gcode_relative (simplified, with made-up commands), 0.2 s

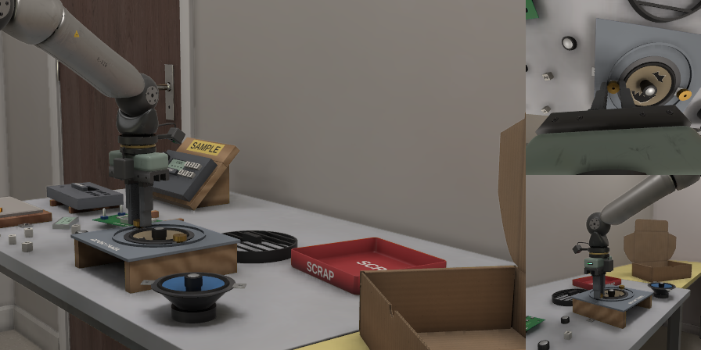R 435 96 78, 0 0 -100, 21 -98 0, 21. Camera -319 -1270 408, 60 79 -16, 80 -60 0

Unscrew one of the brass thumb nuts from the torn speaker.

G91 G1 X0.8 Y0.1 Z1.0 A0.0 B-0.4 C3.0 S0.0
